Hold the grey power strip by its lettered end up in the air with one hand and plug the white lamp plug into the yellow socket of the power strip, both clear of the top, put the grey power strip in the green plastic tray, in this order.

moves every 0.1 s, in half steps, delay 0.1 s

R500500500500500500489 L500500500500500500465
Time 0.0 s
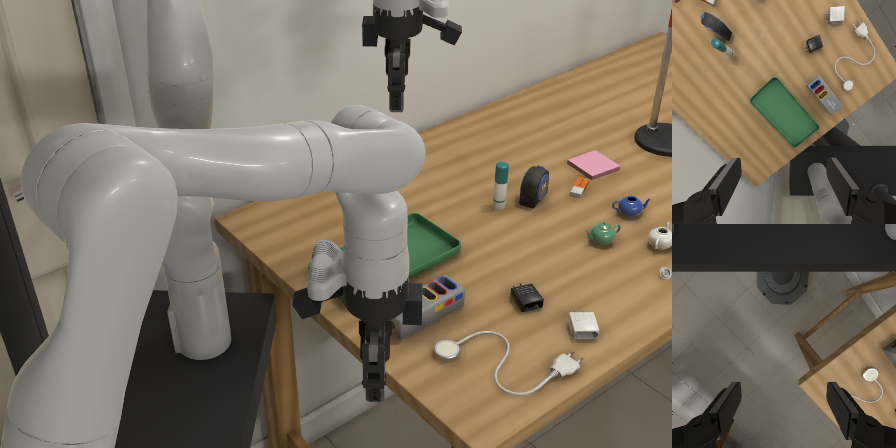C535 R506691441500600500509500600085e452588388 L519659560500600500491500400085e448581528

R501502508502504500500 L505504493500504500500
R504506518502512498500 L512512483500512500500
R507512537505524493500e494504525 L529524461502524500500
R512516561509536491500e484508542 L543536442502536498500
R513520573511546489500e475512557 L554546429502544498500
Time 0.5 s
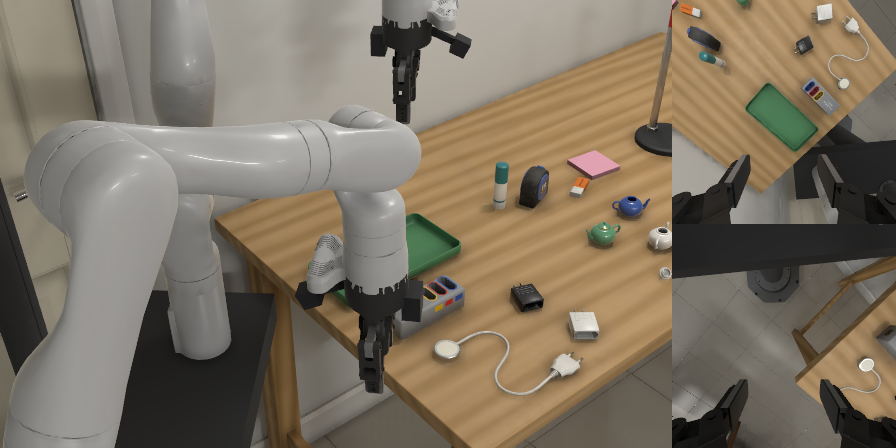C535 R507692445502600502519497598074e452589391 L523661556500600500481500402070e449581528

R513524577513552489500e468514565 L558550426502548498500
R513522575515550491500e467514559 L553548425502548498500
R514520569515546491500 L548546433504546498500
R514518565517544490500 L546544438504544498500
R512520563517546492500 L547544439502544500500
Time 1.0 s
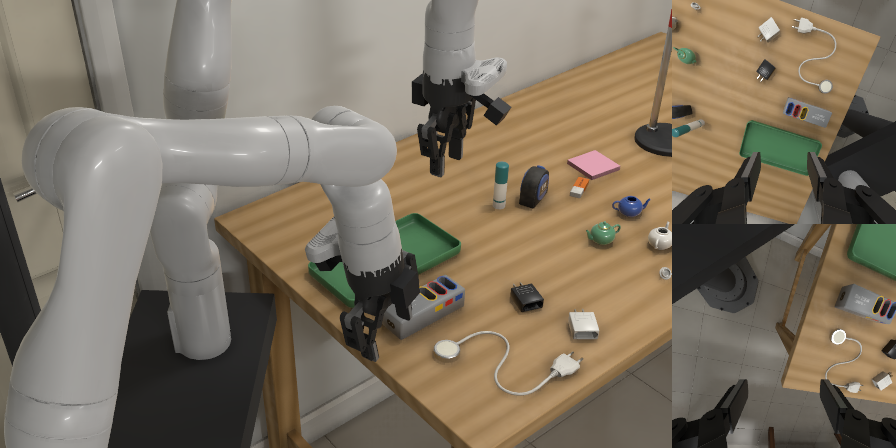C535 R511698465513599510560484579074e445593407 L537674537502600502441503419050e459583525

R512520561519546492500 L545544440502546500500
R512522561522544494500 L545546442502546498500
R511518559522544494500 L543546442502546498500
R511520557522546496500e474520543 L541546446504546498500
R509520559524546496500 L539546446504548498500
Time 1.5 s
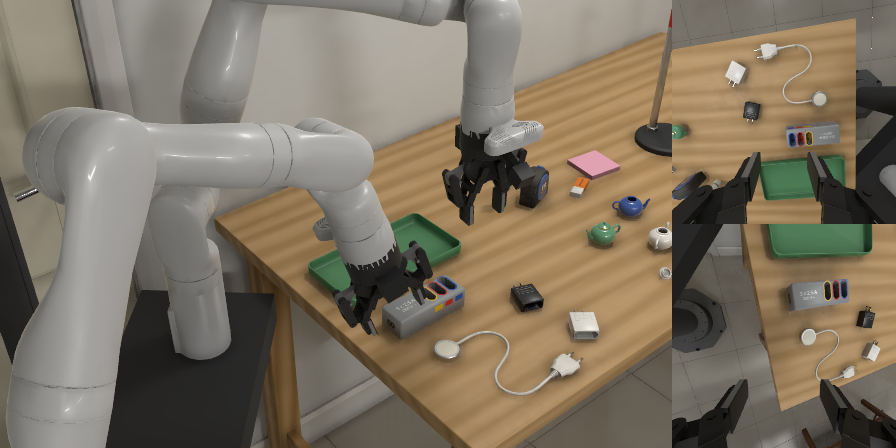C535 R515704484527594520587468537074e442598417 L551688519503600503410504456050e471587520

R511522555526546498500 L541546446504548498500
R511522555528546497500 L541550446504548500500
R511522551530546497500 L537550448504550500500
R509524553532546499500 L538552452504550500500
R511526549534548501500 L536554451504552500500
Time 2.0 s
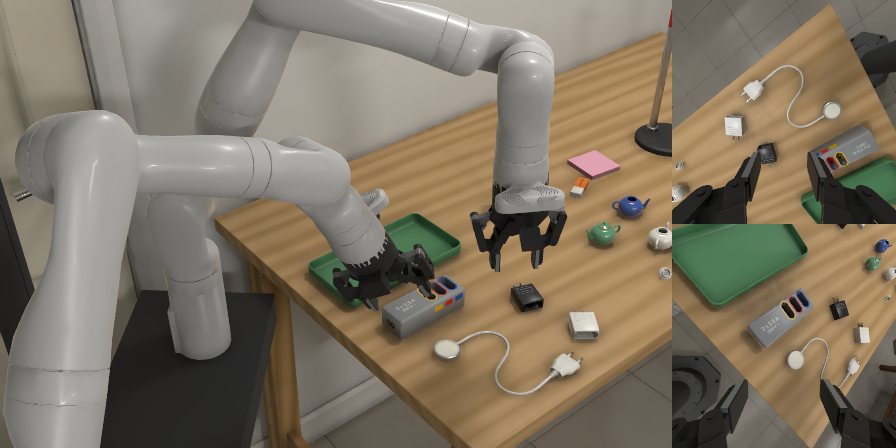C535 R517711499539588528592464487074e435604428 L562702504505600505400505503050e484593515

R511524549536548503500 L536556453506554499500
R508526547539548505500 L536556453506558499500
R510526545541550504500 L534560455506558501500
R507526537537544505500 L529552463504550500500
R505520532532534503500 L524544472504542500500
